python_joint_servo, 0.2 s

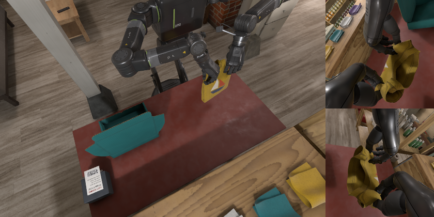R joints 89 39 -78 113 80 -74 26, 424 -65 262, -9 -10 -99, 66 74 -14, 1, tips 16 39 125, 26 54 126, 4 56 126, -12 46 120, -27 50 109. L joints 107 38 -100 114 84 -62 40, 423 61 262, -11 9 -99, -76 64 14, 1, tips 15 -43 124, 22 -60 125, 4 -59 126, -12 -53 122, -28 -55 110. Torso joints 338. Base. Camera 824 -473 932, -45 17 -88, 44 90 -5
right.servo_j([1.556, 0.674, -1.368, 1.965, 1.398, -1.295, 0.462])
right.gripper.move(0.001)
right.move_thumb(0.016, 0.039, 0.125)
right.move_index(0.026, 0.054, 0.126)
right.move_middle(0.004, 0.056, 0.126)
right.move_ring(-0.012, 0.046, 0.120)
right.move_little(-0.027, 0.050, 0.109)
left.servo_j([1.872, 0.657, -1.746, 1.993, 1.458, -1.077, 0.701])
left.gripper.move(0.001)
left.move_thumb(0.015, -0.043, 0.124)
left.move_index(0.022, -0.060, 0.125)
left.move_middle(0.004, -0.059, 0.126)
left.move_ring(-0.012, -0.053, 0.122)
left.move_little(-0.028, -0.055, 0.110)
torso.move(0.338)
base.move(0.000, 0.000, 0.000)

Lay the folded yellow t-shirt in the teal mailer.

right.servo_j([1.556, 0.674, -1.368, 1.965, 1.398, -1.296, 0.462])
right.gripper.move(0.000)
right.move_thumb(0.020, 0.075, 0.105)
right.move_index(0.019, 0.036, 0.116)
right.move_middle(0.005, 0.044, 0.120)
right.move_ring(-0.012, 0.045, 0.120)
left.servo_j([1.872, 0.656, -1.746, 1.991, 1.459, -1.079, 0.700])
left.gripper.move(0.000)
left.move_thumb(0.020, -0.076, 0.106)
left.move_index(0.020, -0.041, 0.117)
left.move_middle(0.004, -0.048, 0.120)
left.move_ring(-0.012, -0.053, 0.121)
base.move(0.000, 0.000, -0.002)
